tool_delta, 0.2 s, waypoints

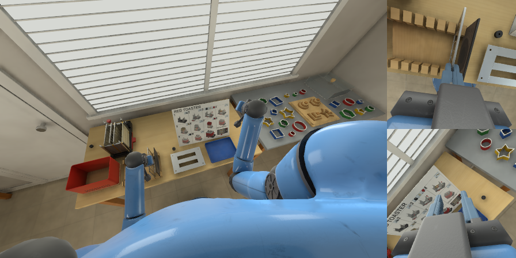R 274 544 506, 11 73 68, 92 19 -35, 40. L -271 767 266, -5 97 26, 96 -3 29, 4. Base. Camera 914, 0 83 56, 100 0 0

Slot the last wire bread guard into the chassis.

L500500500500500500496 B500500500
